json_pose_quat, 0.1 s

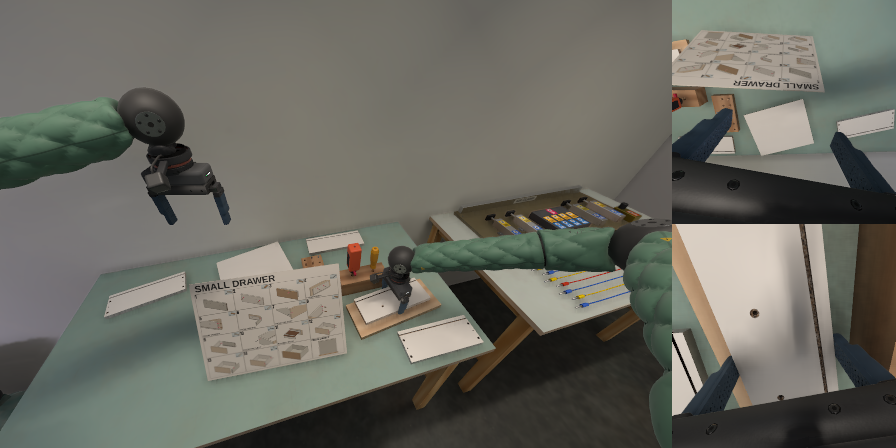R 662 -212 38, 0 0 -100, 93 37 0, 100. L 567 302 485, 0 0 -100, 0 100 0, 110. Base. Camera 149 1 801, 78 0 -62, 0 -100 0
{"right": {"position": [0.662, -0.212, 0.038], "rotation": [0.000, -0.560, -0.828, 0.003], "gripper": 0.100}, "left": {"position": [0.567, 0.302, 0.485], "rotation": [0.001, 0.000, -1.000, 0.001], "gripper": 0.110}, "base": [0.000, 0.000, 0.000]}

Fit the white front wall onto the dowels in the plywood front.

{"right": {"position": [0.662, -0.212, 0.034], "rotation": [-0.001, -0.561, -0.828, 0.002], "gripper": 0.090}, "left": {"position": [0.567, 0.302, 0.486], "rotation": [0.002, 0.000, -1.000, 0.000]}}
